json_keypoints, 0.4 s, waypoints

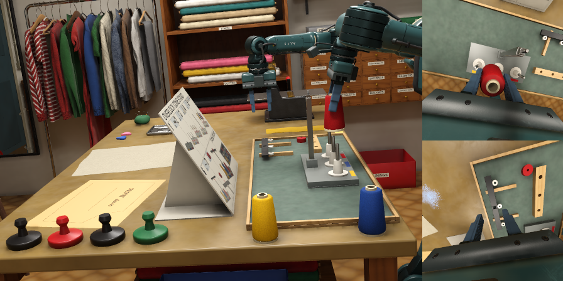R 570 -328 153, -1 -1 -100, -100 -1 1, 42. L 376 -12 205, 26 1 -97, 1 -100 -1, 45. Base. Camera 539 1387 476, 12 -96 -24, -99 -10 -10
{"right": {"points": [571.6, -326.3, 273.4, 601.7, -327.4, 153.1, 539.2, -327.9, 153.8]}, "left": {"points": [345.5, -13.7, 320.7, 376.3, -44.7, 204.3, 375.9, 20.2, 205.1]}, "base": [0.0, 0.0, 0.000]}

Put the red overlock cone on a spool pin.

{"right": {"points": [571.7, -326.5, 273.2, 601.7, -327.5, 152.9, 539.2, -327.9, 153.6]}, "left": {"points": [343.2, -130.4, 310.3, 373.5, -160.7, 194.1, 373.6, -99.4, 194.3]}, "base": [-0.1, 0.1, 0.000]}
